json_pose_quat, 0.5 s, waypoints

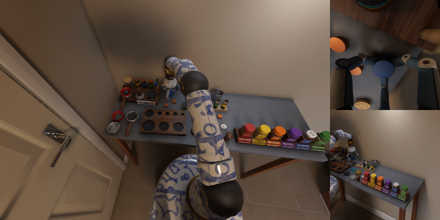R 644 200 831, 0 0 -100, 99 -15 0, 41, tips 0 -31 135, 24 13 132, -24 13 132. Base. Camera 13 160 1519, 58 7 -81, 11 -99 0
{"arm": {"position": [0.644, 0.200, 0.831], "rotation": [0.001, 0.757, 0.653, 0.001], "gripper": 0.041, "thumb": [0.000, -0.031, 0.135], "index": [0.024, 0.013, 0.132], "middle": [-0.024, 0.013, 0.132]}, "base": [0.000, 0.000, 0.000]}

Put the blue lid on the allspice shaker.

{"arm": {"position": [0.619, 0.134, 0.929], "rotation": [0.001, 0.755, 0.656, 0.002], "gripper": 0.026, "thumb": [0.000, -0.028, 0.134], "index": [0.020, 0.010, 0.130], "middle": [-0.018, 0.010, 0.130]}}
